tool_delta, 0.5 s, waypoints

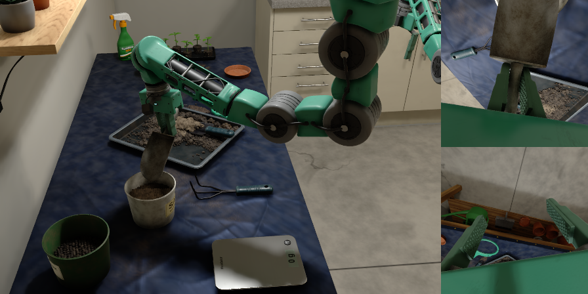R 600 645 1624, -10 99 2, 54 7 -84, 104. L -154 713 1172, 14 99 -2, -84 13 53, 17. Base. Camera 913, -1 54 84, 100 2 0

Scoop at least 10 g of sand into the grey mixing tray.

R500500500 L532498507496462505483 B500500500
